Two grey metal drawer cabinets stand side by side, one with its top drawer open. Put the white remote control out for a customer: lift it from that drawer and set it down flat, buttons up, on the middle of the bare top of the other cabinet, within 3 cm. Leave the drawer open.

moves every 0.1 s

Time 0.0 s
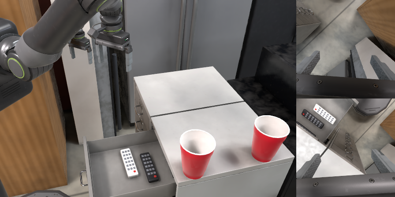C536 R471626470500600500414500550110e470539404 L411687590500600500414500550110e361655541

R499499499 L498499499
R498500498
R498502496499502500500
R498505494498504501500
R497508491497507502500
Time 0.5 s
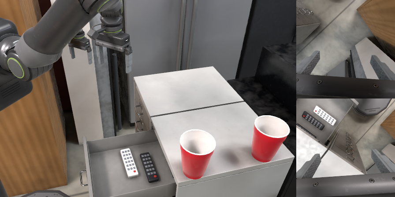C536 R470628469499600498415500553110e471540404 L410686590500600500414500550110e361655541

R496512487495510503500
R496516484494513503500
R495519481493515503500
R493521478491517503500
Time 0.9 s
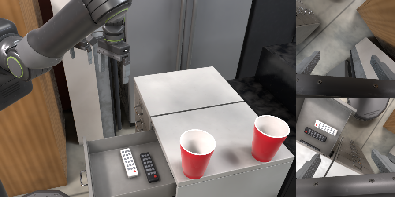C536 R469635463493599490427502568110e477547403 L410687590500600500414500550110e361655541

R491523474489519503500
R490524472488522502500
R488524469487523501500
R486525466486524500500
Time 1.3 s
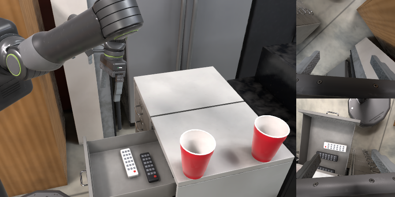C536 R465646451484596476452514587110e483557401 L410687590500600500414500550110e361655541

R485524464485526499500
R483523463484527498500
R481522462483527497500e506527489
R479520461482527495500e503528486
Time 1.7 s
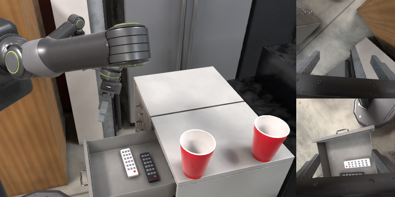C536 R458658436474589462490537593110e488572395 L411686590500600500414500550110e361655541

R477518461481527493500e500532480
R477516461481527492500e497534478
R484517467484526489500
R500522483491522483500
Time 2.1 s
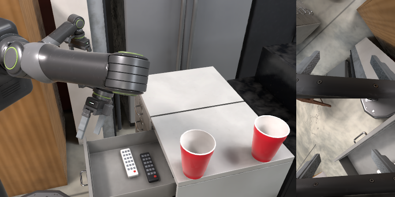C536 R450667420467581452532558575110e487585387 L410686590500600500414500550110e361655541

R520527504500517479500 L499500500
R532528517506514477500
R533525521506514478500
R529523521506515479500
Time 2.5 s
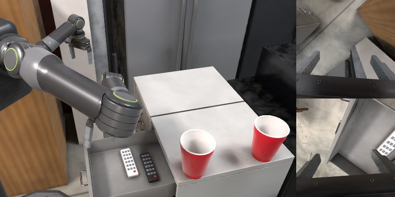C536 R461679425483591461566540564110e481609376 L411687590500600500414500550110e361655541

R526520520506515481500
R523516518505515483500
R519513516504514485500
R515511514504513487500
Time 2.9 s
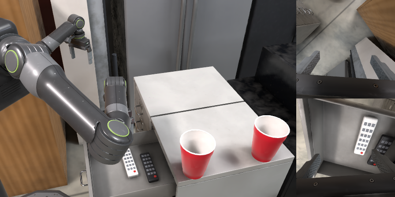C536 R472687432499595470586516548110e475629376 L410687590500600500414500550110e361655541

R512509512503512489500
R509506510502511492500
R506505508502509494500
R504503505502506495500
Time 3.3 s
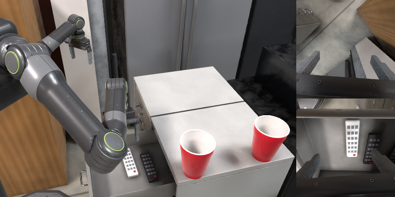C536 R476691437506596473594503533110e471640379 L410687590500600500414500550110e361655541

R501501502501503497500
hold
R499499500
hold
hold
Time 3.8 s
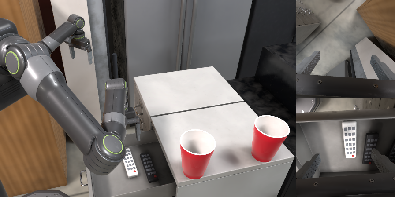C536 R477691438508596474595500530110e470641379 L411687590500600500414500550110e361655541

hold
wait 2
R497498499
hold
hold
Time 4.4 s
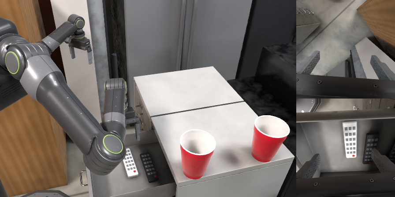C536 R477691438508596474595500530110e470641379 L410687590500600500414500550110e361655541

hold
R499499499500500500460
R499499499500500500460
R499499500500500499460
hold
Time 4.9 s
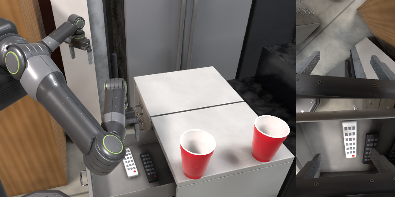C536 R477691438508596474595500530097e470641379 L411687590500600500414500550110e361655541

R499499500500500500460
R499499499500500500472
hold
hold
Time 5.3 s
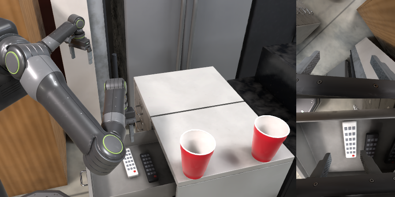C536 R477691438508596474595500530062e470641379 L410687590500600500414500550110e361655541

hold
hold
R500503498
R504511495
R507521493
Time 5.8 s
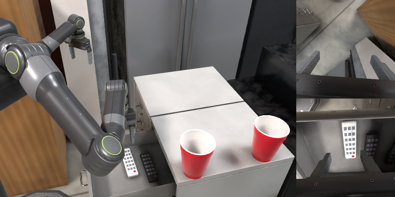C536 R478693437508596474595500530062e469642378 L410687590500600500414500550110e361655541

R509532491
R509536491
R505531493
R502524497
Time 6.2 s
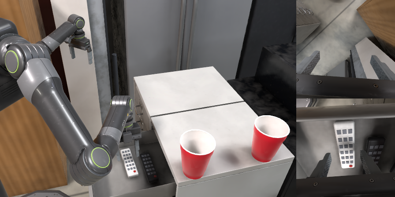C536 R482708434508596474595500530062e460651377 L411687590500600500414500550110e361655541

R500517499
R500511500
R499505500
hold
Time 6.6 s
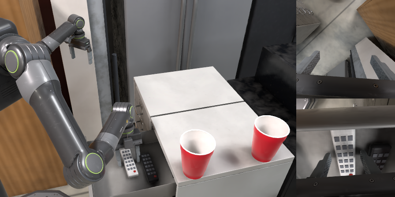C536 R482714433508596474595500530062e455656378 L410687590500600500414500550110e361655541

hold
R499499499500500500460
R499499499500500500460
R499499500500500500460
hold
